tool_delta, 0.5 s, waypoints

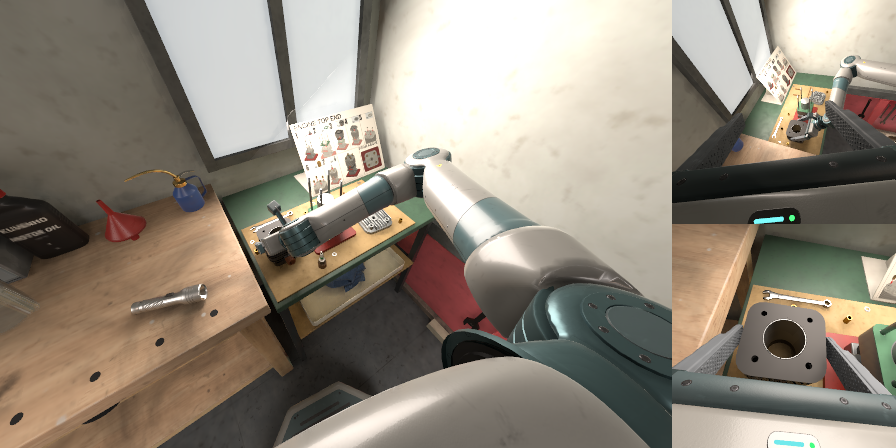R -182 556 464, -41 70 59, 83 0 56, 127. L -363 -6 230, 45 52 72, 85 1 -53, 128. Base. Head -24 47. Camera 644, 0 73 68, 100 0 0

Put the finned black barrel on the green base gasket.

R498500514500500500500 L500500500500500500500 B500500500
